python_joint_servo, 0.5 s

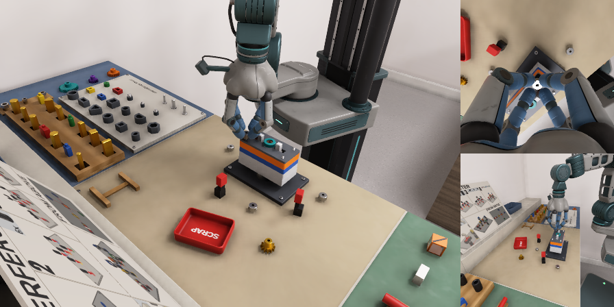R joints -10 -46 -1 110 1 71 -140, 403 283 122, 0 0 -100, -97 -26 0, 17, tips 0 -19 157, 17 0 157, 0 17 157, -17 0 157. Torso joints 519. Base. Camera 740 841 537, -38 -71 -60, -89 45 3
arm.servo_j([-0.168, -0.799, -0.025, 1.928, 0.018, 1.239, -2.449])
arm.gripper.move(0.017)
arm.move_thumb(0.000, -0.019, 0.157)
arm.move_index(0.017, 0.000, 0.157)
arm.move_middle(0.000, 0.017, 0.157)
arm.move_ring(-0.017, 0.000, 0.157)
torso.move(0.519)
base.move(0.000, 0.000, 0.000)

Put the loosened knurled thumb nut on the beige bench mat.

arm.servo_j([-0.165, -0.803, -0.014, 1.950, 0.016, 1.207, -2.447])
arm.gripper.move(0.000)
arm.move_thumb(0.000, -0.014, 0.158)
arm.move_index(0.014, 0.000, 0.157)
arm.move_middle(0.000, 0.015, 0.157)
arm.move_ring(-0.015, 0.000, 0.157)
